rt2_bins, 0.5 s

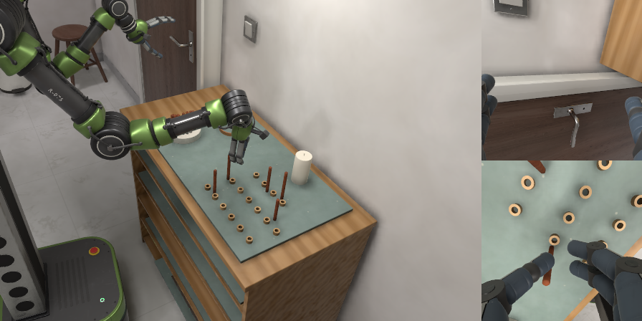R 662 -273 1005, -1 0 -100, -68 -73 1, 14, tips 0 -16 145, 12 14 147, -12 15 146. L 576 326 1161, 91 19 -38, -37 -8 -93, 126, tips 0 75 145, 12 -74 147, -12 -74 147. Base. Camera 229 -1209 1825, 33 70 -63, 92 -37 6

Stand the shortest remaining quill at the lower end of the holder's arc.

0 159 37 124 129 127 126 227 128 128 128 128 128 128 128 128 128 128 128 128 128 128 128 0 128 128 128 128 128 128 128 128 128 128 128 128
